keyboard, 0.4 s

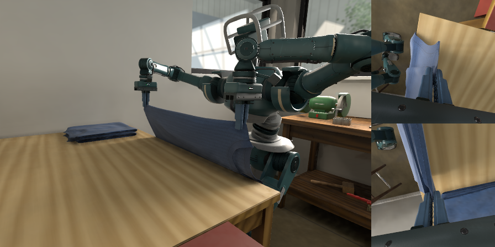R -210 116 1133, -3 100 -2, -81 -3 -58, 4. L 162 118 612, -2 100 -2, -81 -3 -59, 5. Base. Camera 1101, 0 19 98, 100 -1 0

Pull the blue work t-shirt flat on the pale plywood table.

R> a44 f32 s31 i2 l2 z2 L> a43 f32 s32 i2 l2 z2
